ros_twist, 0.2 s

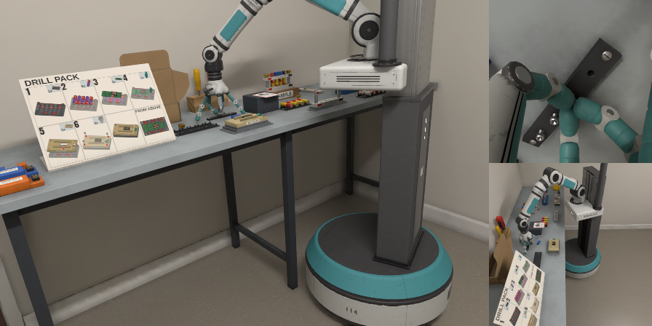R 625 221 835, 0 0 -100, 76 -65 0, 4, tips 0 -9 132, 98 -32 141, 7 8 133, -7 7 133, -100 -33 140. Base. Camera -376 1472 1183, 54 -77 -34, -83 -55 -8

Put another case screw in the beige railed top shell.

twist: {linear: {x: -0.002, y: -0.005, z: 0.036}, angular: {x: 0.00, y: 0.00, z: 0.00}}
gripper: {position: 0.000}
thumb: {thumb_x: 0.000, thumb_y: 0.000, thumb_z: 0.000}
index: {index_x: 0.000, index_y: 0.000, index_z: 0.000}
middle: {middle_x: 0.000, middle_y: 0.000, middle_z: 0.000}
ring: {ring_x: 0.000, ring_y: 0.000, ring_z: 0.000}
little: {little_x: 0.021, little_y: 0.007, little_z: 0.011}
cmd_vel: {linear: {x: 0.000, y: 0.000}, angular: {z: 0.00}}
